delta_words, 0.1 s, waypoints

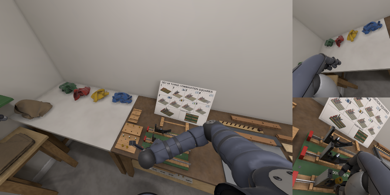R 60 668 256, 5 100 6, 58 -7 81, 9, tips 13 29 124, 15 64 125, 7 43 66, -10 41 58, -22 40 53. L -436 268 141, 0 100 0, 24 0 -97, 96, tips 15 12 123, 21 -106 124, 4 -106 125, -13 -107 122, -28 -104 102. Base. Camera 747, 0 68 74, 100 0 0

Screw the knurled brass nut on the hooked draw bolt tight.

R up 2 ccw 35 close 1t501500501i500500500m500500508r500500505l501500507 L right 0 B500500500
